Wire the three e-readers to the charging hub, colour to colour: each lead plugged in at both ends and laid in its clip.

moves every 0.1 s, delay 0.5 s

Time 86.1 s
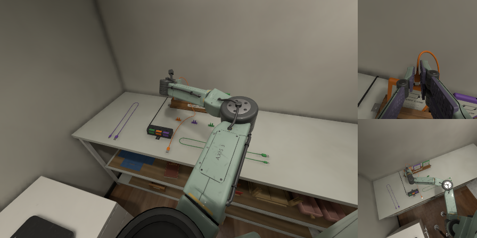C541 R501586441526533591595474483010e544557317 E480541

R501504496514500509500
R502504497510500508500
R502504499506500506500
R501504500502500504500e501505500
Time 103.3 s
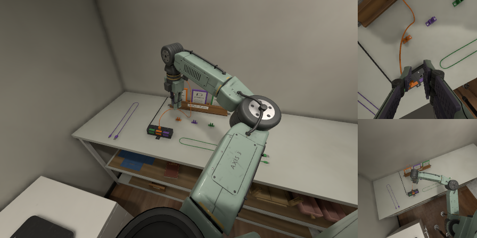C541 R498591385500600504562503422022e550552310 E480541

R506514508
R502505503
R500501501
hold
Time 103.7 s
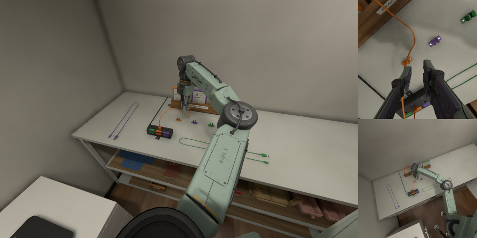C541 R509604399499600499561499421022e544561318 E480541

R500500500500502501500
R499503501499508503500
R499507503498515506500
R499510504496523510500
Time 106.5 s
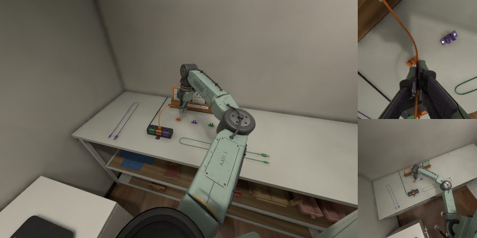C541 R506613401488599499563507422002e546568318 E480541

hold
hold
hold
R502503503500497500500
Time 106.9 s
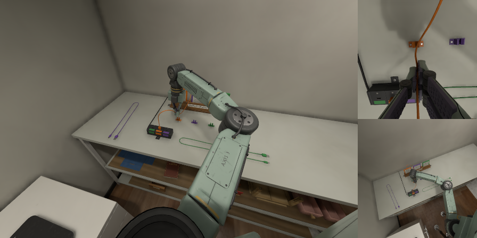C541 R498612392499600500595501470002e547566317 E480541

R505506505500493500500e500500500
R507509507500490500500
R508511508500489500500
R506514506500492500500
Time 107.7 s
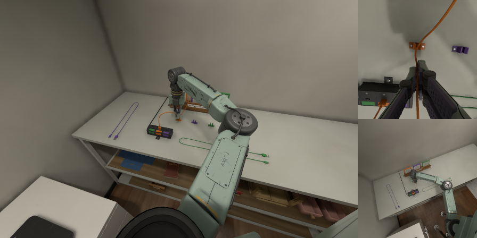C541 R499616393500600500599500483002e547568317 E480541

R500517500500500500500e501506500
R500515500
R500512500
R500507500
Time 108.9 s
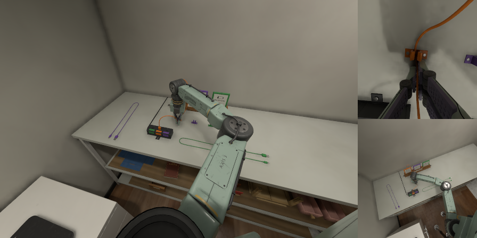C541 R499631394500600500598500480002e547576318 E480541

hold
hold
hold
hold
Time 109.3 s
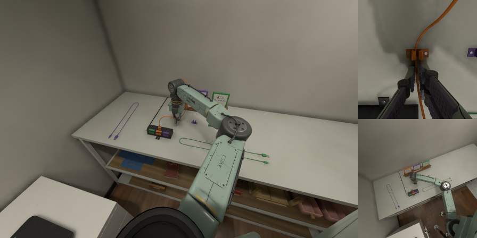C541 R498631394500600500596500472007e547577318 E480541

R503499499500492500524
R505498499500485500500e504495496
R506495498500482500500
R505490499500484500500
R503482499500490500500
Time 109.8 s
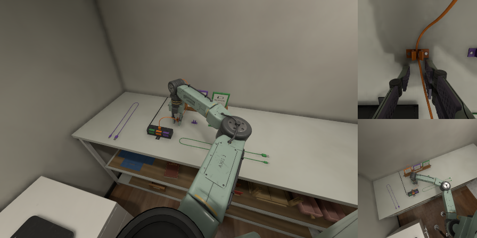C541 R498631394500600500596500472028e546577318 E480541

R501473500
R499461500
R496451499500500500476e493474502
R484445495500501500500e488470504
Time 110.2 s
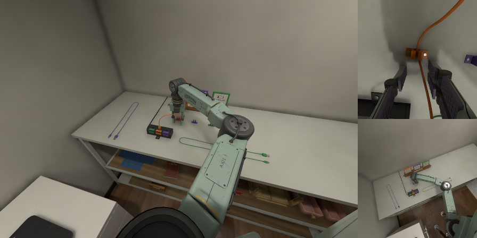C541 R499629394500600500599500488044e548574318 E480541

R469446491500502500500e482470506
R452460487500502500500e477478509
R439474483500502500500e472485513
R433488481500502500500e470490514
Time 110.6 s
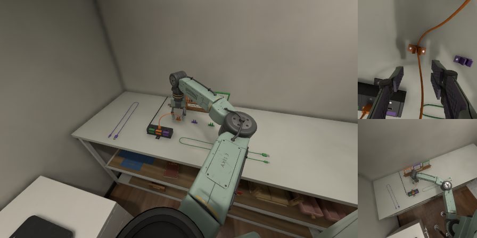C541 R500618394500600500600500497052e547570317 E480541

R431497480499502500500e466493515
R432504481499503500500e464497515
R431508480e462501515
R432513480500502500500e461504514
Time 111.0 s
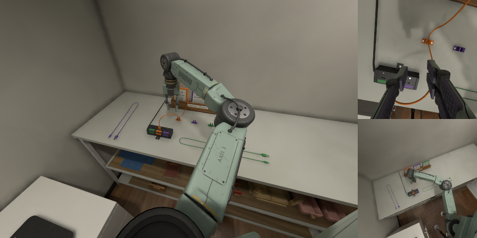C541 R488598390500600500600500495032e541559320 E480541

R431517480500502501500e458506513
R434522481500503501500e458508511
R437525482e456511510
R442530484500502500500e457514508
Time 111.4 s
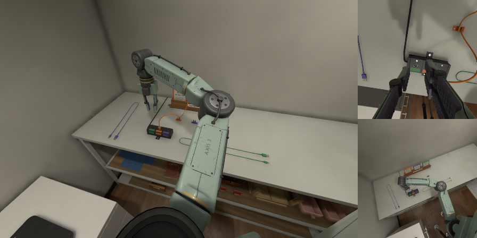C541 R460596383500600500600500491028e527556326 E480541

R448535486e463516505
R467532491501502501500
R482526494501501501500
R494515498
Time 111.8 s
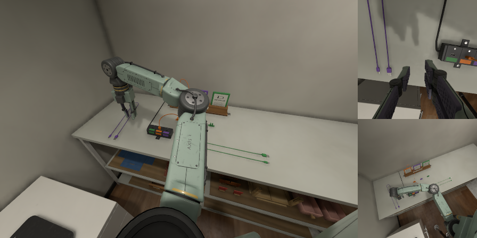C541 R435601375500600500599500489028e510558331 E480541

hold
hold
hold
hold
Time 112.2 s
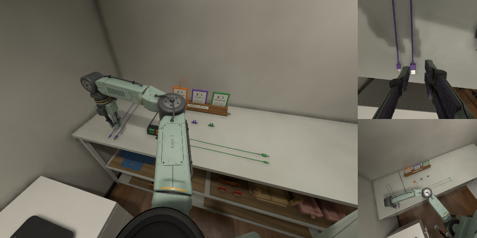C541 R411615369501600500599499486028e494564334 E480541

R499511500500499500500
R499522500500498500500
R499527500
R499522500e501509501
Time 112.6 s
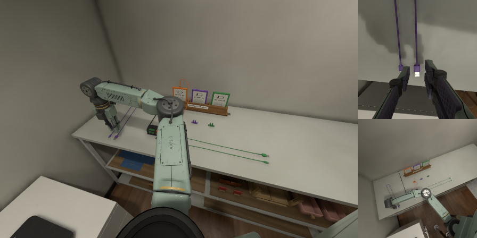C541 R410619368500600500599500485028e493566334 E480541

R500515499e499504501
R500509500500500500472
R500504500
R500502500
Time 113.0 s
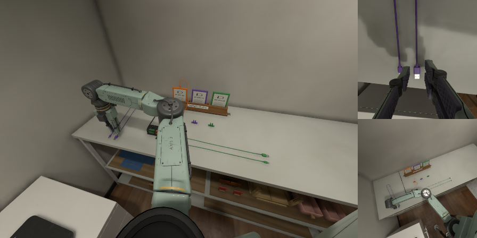C541 R410622368500600500599500486028e493569335 E480541

hold
hold
hold
hold
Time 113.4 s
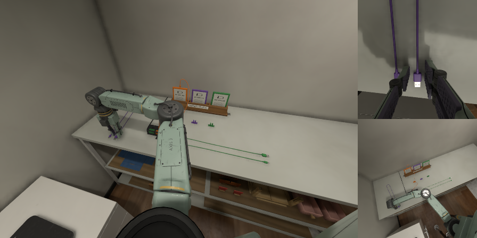C541 R409630368500600500599500487028e493571335 E480541

hold
R505491514505500499500
R511479529511501497500
R521465542520502494500
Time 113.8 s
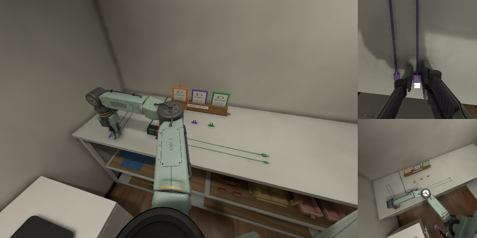C541 R409631368500600500599500487015e493572335 E480541

R531457545528503492500e516461493
R545453534533505491500e531455489
R556454516533507490500e541455485
R561465492531509489500e544471485
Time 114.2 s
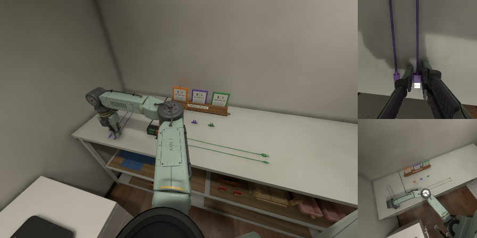C541 R410630370501600502599500487015e493571335 E480541

R564474475532510488500e541476484
R561486462531508488500e534480484
R561493456532504487500e527477483
R559503456531498488500e522481484
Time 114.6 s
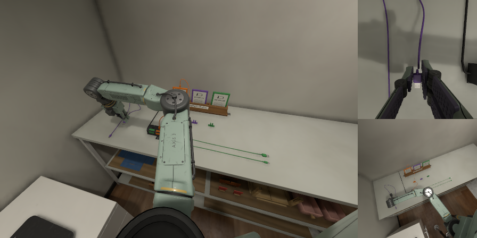C541 R422613386511592537598495482015e500557332 E480541

R559512459531493488500
R555522475527491490500e521510496
R549529491523492493500e521526503
R535528507514495496500e520530504
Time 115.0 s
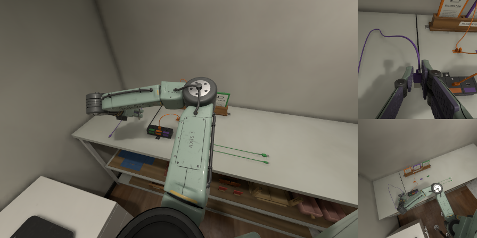C541 R448602378530564571594492468015e518545325 E480541

R521521515e519525501
R509511513501500500500e513516499
R503505505
hold
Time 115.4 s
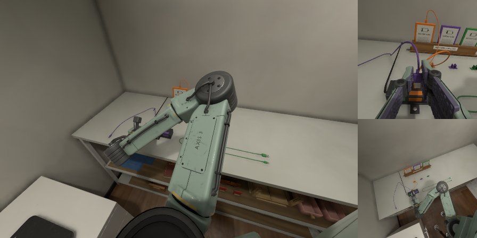C541 R471606363529523593596490472015e527541320 E480541

hold
hold
hold
R500503500
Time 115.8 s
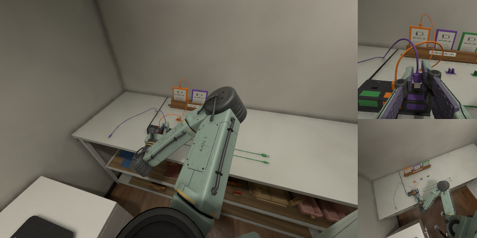C541 R481614366526510596596490475015e535551321 E480541

R500506499500501500500
R500506499
R500505500
hold
R500503501
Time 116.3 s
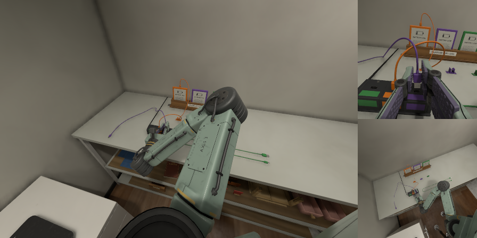C541 R482615367526510596596491475015e535551320 E480541

hold
R500502501
R499501501
R499501502
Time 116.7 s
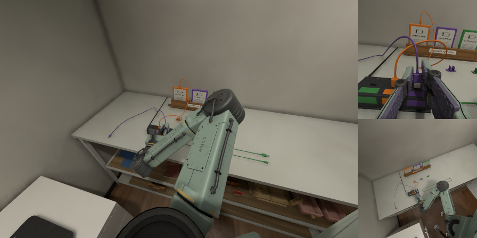C541 R482617366527510596596491474015e534553322 E480541

R499502501502500501500
R499503500504500502500e494504505
R499504499505500503500e479492507
R499502498506500503500e461478509
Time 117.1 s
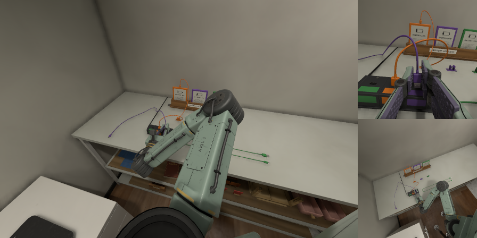C541 R482617367527510596596491474015e534554322 E480541

R499504498506499503500e447470508
R500503498506500503500e443471506
R500505499503500503500
R500508500499500503500
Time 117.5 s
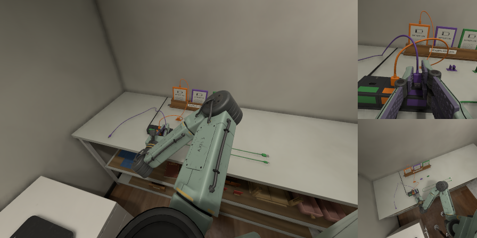C541 R482618367527508596596492474015e533555323 E480541

R500512501496500503500e507507501
R500514502494500502500e511507500
R499511501e509504500
R499511501495499501500
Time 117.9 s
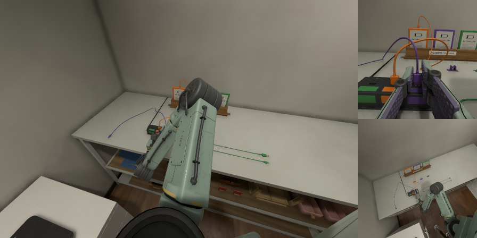C541 R482620366526500596596498474015e514545326 E480541

hold
hold
R499506500498500500500e490496501
R499501499501500500513e480491501
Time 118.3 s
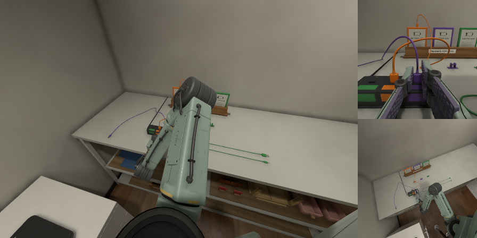C541 R482621367527501596596500473015e513546327 E480541

R499500499501500500500e483492500
R499498500501500500500
hold
R499498499
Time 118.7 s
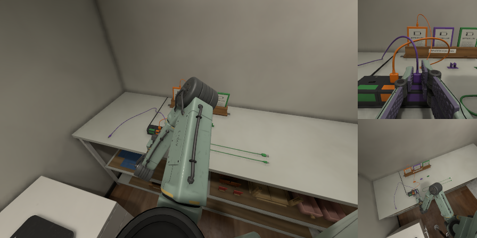C541 R482621367527502596596500473015e514546327 E480541

R496490494499500500500e494487495
R491481488498500500500e491476491
R477480488490500503500e502472486
R465483490482500505500e522480485
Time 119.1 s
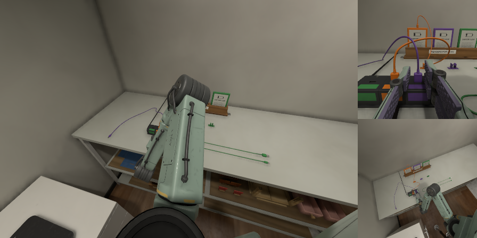C541 R482621366527499596596500473028e508544327 E480541

R458485493477500506500e529489486
R448487494473500506500e527502494
R438489494470499508500e522525508
R433492495467499509500e509539518
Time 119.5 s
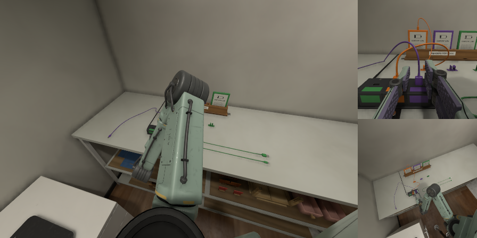C541 R480617364527501596596499473028e506540325 E480541

R432495496466499509500
R429497497465499509500
R427500499465498510500
R430505503466498510500
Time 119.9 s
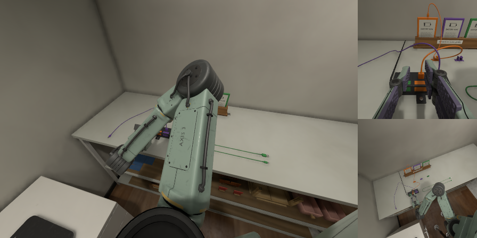C541 R463611360527531591596498473028e515534320 E480541

R431509508466499510500e450531513
R439516516467499509500e449531509
R451522523470499508500
R470525526477500507500
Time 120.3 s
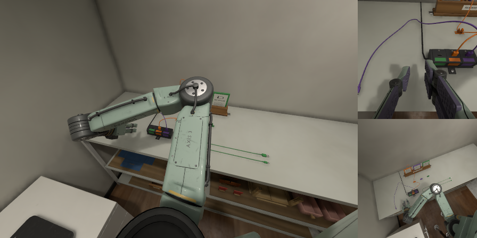C541 R435608358519573565597498474028e512548327 E480541

R489523522487500505500
R499515514495500502500
R501507506499500501500
R501502502
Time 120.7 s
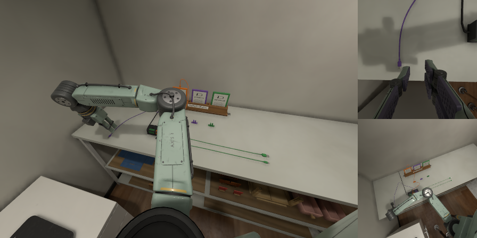C541 R410610360509595529597499476028e492559333 E480541

hold
hold
hold
R500512500500500499500
